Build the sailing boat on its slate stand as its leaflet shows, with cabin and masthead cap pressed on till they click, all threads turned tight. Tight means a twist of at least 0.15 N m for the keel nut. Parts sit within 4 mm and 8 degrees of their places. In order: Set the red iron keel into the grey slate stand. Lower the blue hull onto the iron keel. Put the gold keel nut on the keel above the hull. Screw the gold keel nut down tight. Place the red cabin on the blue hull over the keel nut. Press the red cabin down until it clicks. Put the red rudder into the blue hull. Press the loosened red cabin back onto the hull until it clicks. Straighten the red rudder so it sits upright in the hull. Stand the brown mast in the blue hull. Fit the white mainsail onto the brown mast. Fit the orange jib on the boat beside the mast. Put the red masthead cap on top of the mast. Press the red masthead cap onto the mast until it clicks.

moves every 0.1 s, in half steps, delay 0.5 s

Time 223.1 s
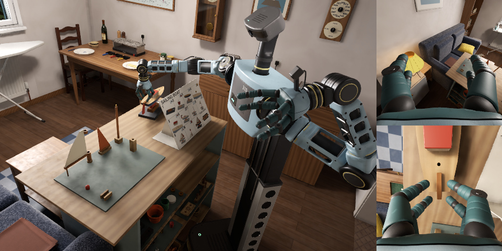C532 R452687624505599516594501467031t519476631i519523631m481522631r481478631e526626611 L549575388407533485484498599112t519566631i519434631m481434631r481566631e644620397

hold
hold
R504498478504494500500t500497500i500503500m500504500r500496500
R504496455510486497500
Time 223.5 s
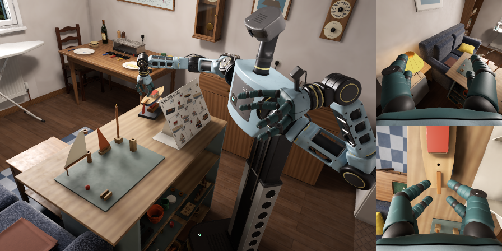C532 R452681624505599516594501467030t519477631i519523631m481522631r481477631e526624612 L549575388407533485484498599112t519566631i519434631m481434631r481566631e644620397

R502494422515476495500t500498500r500497500
R501492396519468494500
R499494378523462496500
R499494371525458497500
R498496369527458497500
